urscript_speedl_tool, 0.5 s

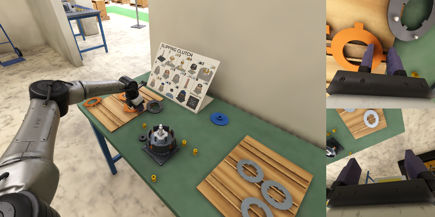R 320 177 109, 0 100 0, 51 0 -86, 94. L -137 580 683, 18 96 19, 73 0 -69, 29. Base. Camera 613, 0 65 76, 100 0 0

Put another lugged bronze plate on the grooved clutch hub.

speedl(in_tool([0.000, 0.000, 0.000, 0.00, 0.00, 0.00]), a=5) # right
rq_move(0) # right
speedl(in_tool([0.016, 0.039, -0.103, 0.00, 0.00, 0.00]), a=5) # left
rq_move(204) # left
set_base([0.000, 0.000, 0.000])
